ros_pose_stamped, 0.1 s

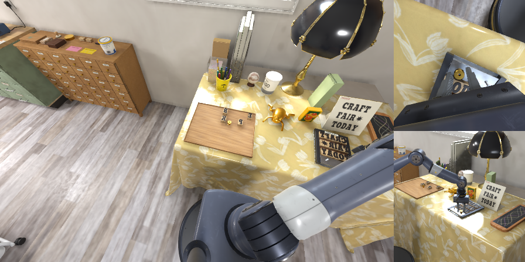R 472 -479 47, 0 -1 -100, -57 82 -1, 33. Base. Camera 10 170 751, 54 15 -83, 26 -96 0
pose: {position: {x: 0.4721, y: -0.4786, z: 0.0474}, orientation: {x: 0.300, y: -0.954, z: 0.003, w: 0.001}}
gripper: {position: 0.0329}
base: {forward: 0.0000, left: 0.0000, turn_left: 0.000}

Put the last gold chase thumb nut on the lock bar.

pose: {position: {x: 0.4726, y: -0.4788, z: 0.0500}, orientation: {x: 0.300, y: -0.954, z: 0.004, w: 0.000}}
base: {forward: -0.0001, left: -0.0002, turn_left: 0.000}
